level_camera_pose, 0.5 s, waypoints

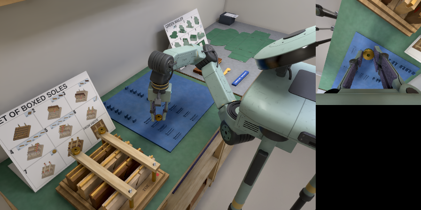R 24 661 730, 0 100 1, -99 0 11, 28. Base. Camera 831, 2 64 77, 100 -3 0
R506665433500600501401500511028 B500500500

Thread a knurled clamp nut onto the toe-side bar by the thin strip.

R504660401500600500404500472019
